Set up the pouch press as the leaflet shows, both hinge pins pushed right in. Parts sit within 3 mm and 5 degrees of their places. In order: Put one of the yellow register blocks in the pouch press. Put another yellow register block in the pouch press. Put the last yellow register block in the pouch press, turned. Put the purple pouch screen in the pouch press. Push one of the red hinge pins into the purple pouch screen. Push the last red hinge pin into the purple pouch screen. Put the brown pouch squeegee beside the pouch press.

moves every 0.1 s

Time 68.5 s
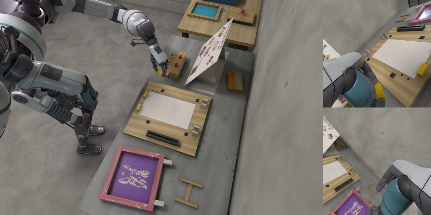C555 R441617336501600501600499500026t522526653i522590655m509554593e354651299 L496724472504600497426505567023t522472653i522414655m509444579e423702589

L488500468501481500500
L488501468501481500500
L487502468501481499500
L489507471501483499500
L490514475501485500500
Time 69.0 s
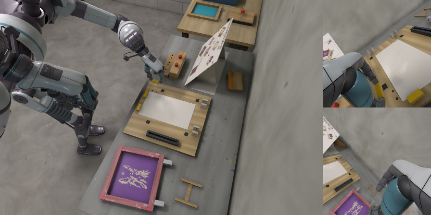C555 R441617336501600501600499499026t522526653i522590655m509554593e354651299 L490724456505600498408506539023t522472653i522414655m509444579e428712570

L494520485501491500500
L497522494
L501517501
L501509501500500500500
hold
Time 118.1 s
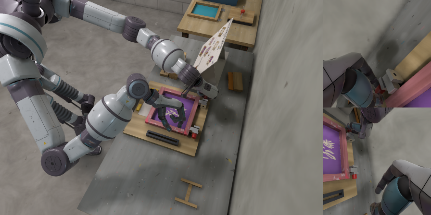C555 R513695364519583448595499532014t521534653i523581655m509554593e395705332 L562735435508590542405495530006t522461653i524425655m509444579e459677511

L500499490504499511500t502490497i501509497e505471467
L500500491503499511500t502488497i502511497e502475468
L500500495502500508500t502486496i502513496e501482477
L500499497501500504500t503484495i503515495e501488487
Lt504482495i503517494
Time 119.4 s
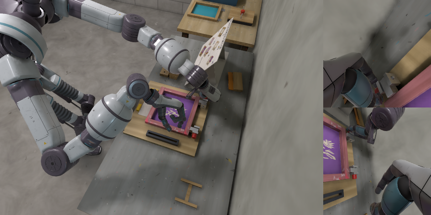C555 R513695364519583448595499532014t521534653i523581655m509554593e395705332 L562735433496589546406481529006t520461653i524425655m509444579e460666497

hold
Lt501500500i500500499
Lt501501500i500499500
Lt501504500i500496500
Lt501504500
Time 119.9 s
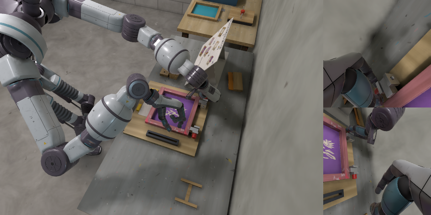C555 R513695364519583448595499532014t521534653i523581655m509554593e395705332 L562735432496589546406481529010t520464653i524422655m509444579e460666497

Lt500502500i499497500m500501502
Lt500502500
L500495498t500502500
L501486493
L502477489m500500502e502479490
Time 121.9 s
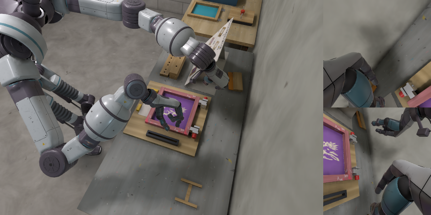C555 R510696366520584449594499535014t521534653i523581655m509554593e393706331 L562696426496589545406482529020t521470653i522414655m508446593e464644495

R484505511503496502500 L481452511493502501500e510472546
R483506511503496502500 L470458516490503502500e509482564
R483505512503496502500 L463463522488504502500e507491572
R482506513503496502500 L459467523486505502500e503499571
R481506512503496502500 L458469523486505503500e498503568
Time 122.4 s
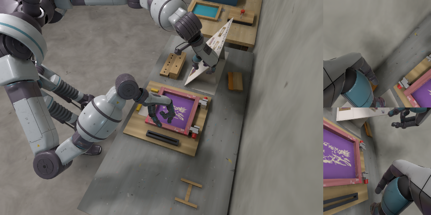C555 R501699372521587455591499542014t521534653i523581655m509554593e386707329 L546677434499596527409488539021t521471653i522413655m508446593e467636526

R482506511503496502500 L457469522486505503500e495505562
R482506512503496502500 L457469521486505503500e492506557
R483506512503496502500 L458470522486504503500e490508554
R484505511502496502500 L458470523486504504500e488508551
R486505509502496502500 L459471522486505504500e487509547
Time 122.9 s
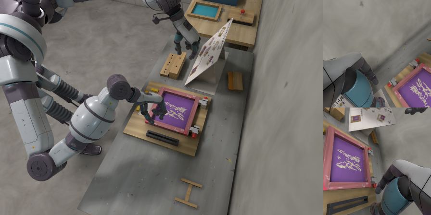C555 R492702378522589461588500548014t521534653i523581655m509554593e380709328 L524661444498600504413496549021t521471653i522413655m508446593e463639555

R489504507502497502500 L466475517488504503500
R492503505 L475483513491503502500
R495502502501499501500 L486491507495502502500
L494495503
R500501500 L498499500
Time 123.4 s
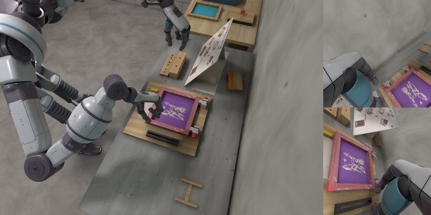C555 R489703380522590463586500551014t521534653i523581655m509554593e377709327 L515654448496600493415500553021t521471653i522413655m508446593e459641567

hold
hold
hold
hold
Re498488490 L500500500
Re496473479
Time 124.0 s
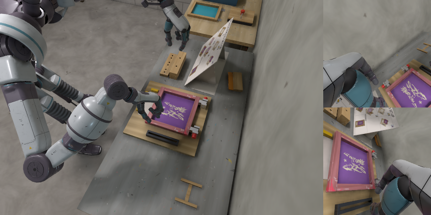C555 R489703380521590463586500550014t521534653i523581655m509554593e377708326 L515654448496600493415500553021t521471653i522413655m508446593e459641567

Re496463473
Re496462474
R500500501e497462476
R500500501e497462478
Re497463481
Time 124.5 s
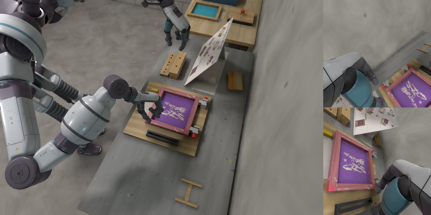C555 R489703380521590463587500550014t521534653i523581655m509554593e376689314 L515654448496600493415500553021t521471653i522413655m508446593e459641567

Re498464483
Re499465485
Re499467487
R500500500e499469489
Re500471491
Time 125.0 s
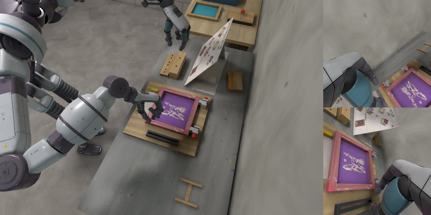C555 R489703380521590463587500550014t521534653i523581655m509554593e376673307 L515654448496600493415500553021t521471653i522413655m508446593e459641567

Re500474492
Re500476494
Re501476495
Re500479495
hold
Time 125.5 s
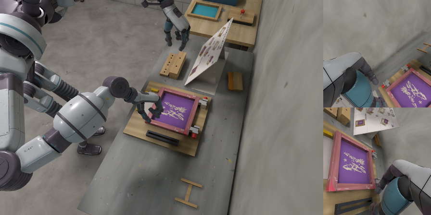C555 R489703380522590463587500550014t521534653i523581655m509554593e377661304 L515654448496600493415500553021t521471653i522413655m508446593e459641567

Re500492498
hold
hold
hold
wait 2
B501498502
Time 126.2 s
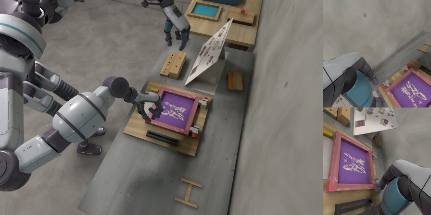C555 R489703380522590463586500550014t521534653i523581655m509554593e377659304 L515654448496600493415500553021t521471653i522413655m508446593e459641567

B504494506
B509489511
B513483517
B517478522
B520473527
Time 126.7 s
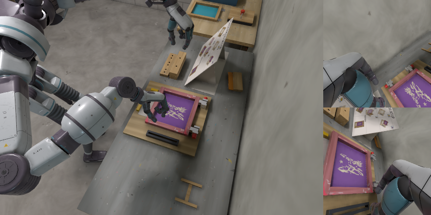C555 R498703381523590464584500554014t521534653i523581655m509554593e389659300 L520654450496600493413500549021t521471653i522413655m508446593e459641566

B524470531
B526467535
B528464537
B530462539
B531462540
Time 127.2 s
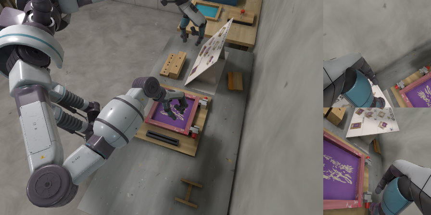C555 R521703385528590467577500564014t521534653i523581655m509554593e423659291 L535654457497600492407500538021t521471653i522413655m508446593e460641565

B531462540
B530463539
B528464537
B526466535
B524469532
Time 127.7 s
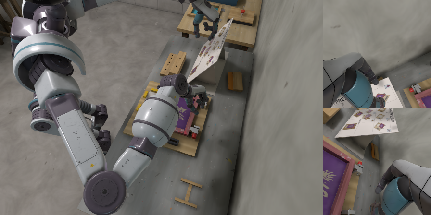C555 R546703394531590471568500574014t521534653i523581655m509554593e461659287 L551654466498600492403500525021t521471653i522413655m508446593e462641563

B521473528
B517478523
B513482518
R498499501500500500500 B510487513
B506493507
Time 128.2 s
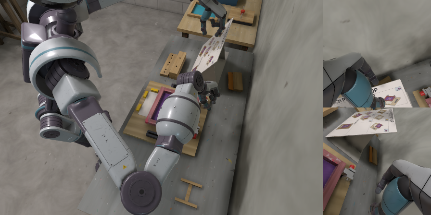C555 R560703400533591474562500579014t521534653i523581655m509554593e483659287 L559655472498600492402500518021t521471653i522413655m508446593e463641562

hold
hold
hold
R499499500
hold
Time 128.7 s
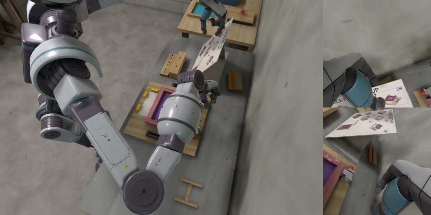C555 R560703400534590474562500579014t521534653i523581655m509554593e484659287 L559654473499600492401500517021t521471653i522413655m508446593e463641562

hold
hold
hold
hold
Rt500498500i499505500m500500501
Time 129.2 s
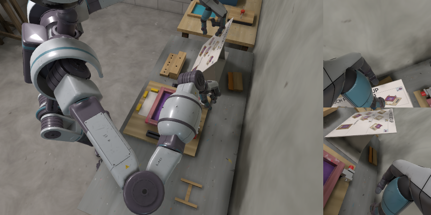C555 R561703400534591474562500579014t521534653i523581655m509554593e485659287 L559654473499600492401500517021t521471653i522413655m508446593e463641562

Rt500480503i499520500m499506515
Rt498454498i499553491m497533540
Rt499439487i506566480m495572542
Rt499448479i506551478m496592521
Rt501467479i506525485m500566500
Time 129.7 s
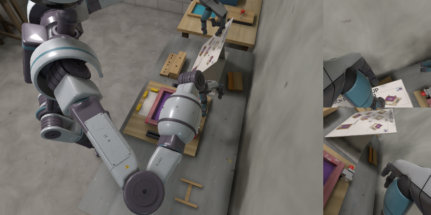C555 R561703400534591474562500579119t520472644i527650638m504624641e485659287 L559654473498600492401500517021t521471653i522413655m508446593e463641562

Rt502484487i503510492
Rm502513494
Rt501498497
hold
R505503504500498500500t500504502i500496504m500497504
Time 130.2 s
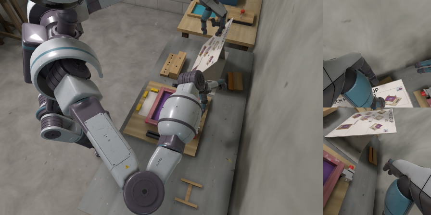C555 R561703400534591474562500579119t521456630i530660630m506660632e485659287 L559654473498600492401500517021t521471653i522413655m508446593e463641562

R514509510501495501500t500505504i500495505
R524516518501492502500t500505505i500495505m500495505
R533521523501489502500t500501501i500499500m500499500
R537523527501487502500t500505503i500497502m500498501
R539523528502486502500t500501502i500498502m500498502
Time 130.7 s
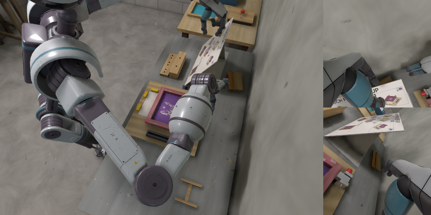C555 R573711409534592480549501587119t521462635i530655635m506655636e492668296 L559654473499600492401500517021t521471653i522413655m508446593e463641562

R539523528502486502500t500502501i500498501m500498501
R539524528502486502500t500499500i500501500m500500501
R538524528502487502500i500500501m500500501e523516533
R538523529502487502500
R536521532502489501500
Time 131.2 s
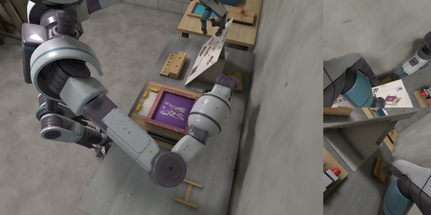C555 R592723424533594490527500596119t521463636i530653637m506654639e503678312 L559654473498600492401500517021t521471653i522413655m508446593e463642562

R534518537502491501500
R529515542501494500500
R525510546501496500500
R521508549
R520506550
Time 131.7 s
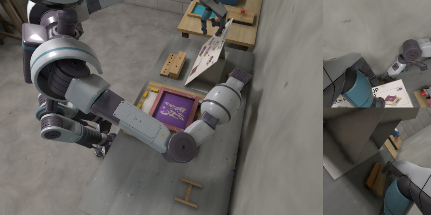C555 R607730445532595496517499599119t521463636i530653638m506653639e515685337 L559654473498600492401500517021t521471653i522413655m508446593e463641562

R519506550
R519505550e516500550
R516507545
R514508537
R509509525
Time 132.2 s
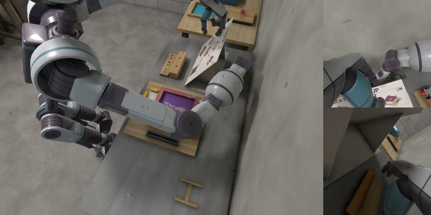C555 R615734469532595495517499599119t521463636i530653638m506653639e522686361 L559654473498600492401500517021t521471653i522413655m508446593e463641562

R505504513
R502501505
hold
hold
hold
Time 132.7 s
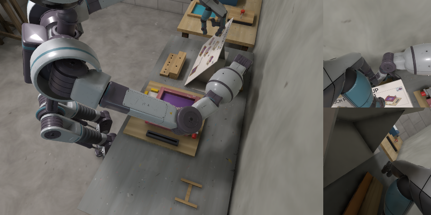C555 R617735472533594496517499599119t521463636i530653638m506653639e522686365 L559654472499600492401500517021t521471653i522413655m508446593e463641562

hold
R501507500
R502513500
R502516500
R502512500
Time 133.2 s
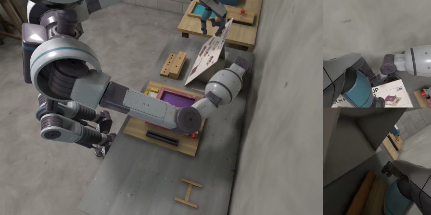C555 R617739472533594495517499599119t521463636i530653638m506653639e522688366 L559654473498600492401500517021t521471653i522413655m508446593e463642562

R501510500
R500509500
hold
R500503500
hold
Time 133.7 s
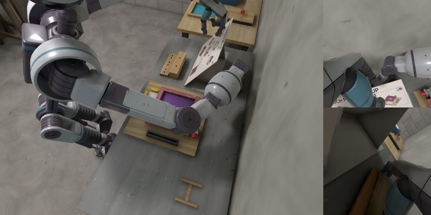C555 R618743472533594496517499599119t521463636i530653638m506653639e521689367 L559654473499600492401500517021t521471653i522413655m508446593e463641562

hold
hold
Rt500501502i500497502m500497502
Rt500505505i500494505m500494505
Rt500509506i500491507m500491507
Rt500511507i500490508m500490508
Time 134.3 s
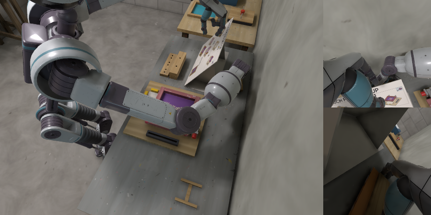C555 R618743472533594495517499599119t521468641i530645644m506646645e521689367 L559654473499600492401500517021t521471653i522413655m508446593e463641562

Rt500499501i500489508m500489508
Rt500493496i500500499m500492505
R500502500t501501499i500494501m500499498
Rt500512505i500491502m500498498
Rt500519509i500486505m500495499
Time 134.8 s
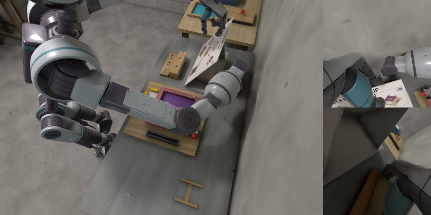C555 R618743472533594496517499599119t521471643i529639646m506639648e521689367 L559654473498600492401500517021t521471653i522413655m508446593e463642562

hold
Rt500519507i500483507m500489504
Rt501519506
hold
Rt499517505i500481506
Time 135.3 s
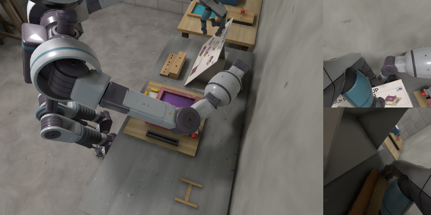C555 R618743472533594496517498599119t523473645i530640647m506639650e521689367 L559654473499600492401500517021t521471653i522413655m508446593e463641562

R500494500
R499482500
R496473491
R490473474t497515505m500488502
R484481458e493493453
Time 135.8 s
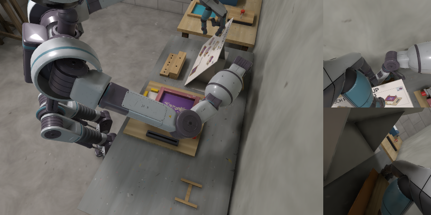C555 R615734466533594495517499599119t522473645i530640647m506639650e521687361 L559654473498600492401500517021t521471653i522413655m508446593e463641562

R481488450e488494446
R480492447e484494444
R479493447
R478492448500499499500
R475491449500497497500
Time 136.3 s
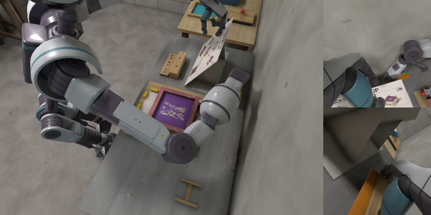C555 R605729441535593496516498599119t522473645i530640647m506639650e513684333 L560654473499600492401500517021t521471653i522413655m508446593e463641562

R472489452501494494500t498514504i499480506 L501501495500498501500
R471487459502491490500 L504503487499494504500
R471486468503489487500 L508506477497490507500
R473487475503488486500 L511509472496487509500
R475488480503488486500i499481506 L512510469497486510500
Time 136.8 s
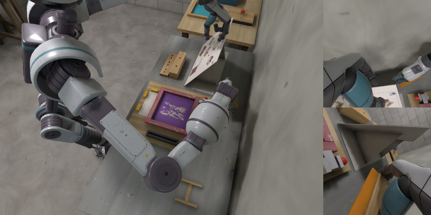C555 R591722424554584507499493600119t522473645i530640647m506639650e498678307 L562657463490599486401490503021t521471653i522413655m508446593e469641555

R476488482503488486500 L512510468497486511500
R477487483504488486500e475477466 L512510468496485511500e523495466
R477488483504487485500 L511512468496485510500
R477489483503487485500 L511513469497485510500
R477489484503487485500t497512504m500487503 L511516468497485510500
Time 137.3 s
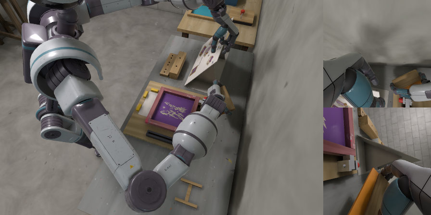C555 R580716416570567524475492597119t522473645i530640647m506639650e485668290 L568663447476594475407471479021t521471653i522413655m508446593e481640538

R478488484503488486500 L512518469497486510500
R480490484503488487500 L511519471496487509500
R481490485503489487500i500480506 L510520473497487508500
R483490487503490488500 L509520475497487508500e510505473
R483491487503491488500e480488486 L508521475497488508500
